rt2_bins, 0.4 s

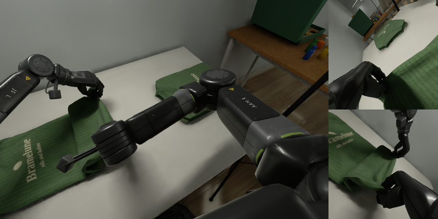R 352 44 76, -2 -1 -100, 99 17 -2, 2, tips 16 42 122, 21 59 125, 4 58 124, -12 55 122, -27 56 109. L 613 84 74, 13 -5 -99, -17 98 -7, 0, tips 16 -44 122, 21 -59 125, 4 -58 125, -13 -53 121, -27 -55 109. Base. Head -20 49. Camera 94 -26 557, 57 -23 -79, -34 -94 2

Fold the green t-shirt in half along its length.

0 135 96 136 130 127 128 255 128 128 128 128 128 128 128 128 128 128 128 128 128 128 128 134 98 135 122 125 128 255 128 128 128 128 128 128 128 128 128 128 128 128 128 128 128 128 128 128 128 128
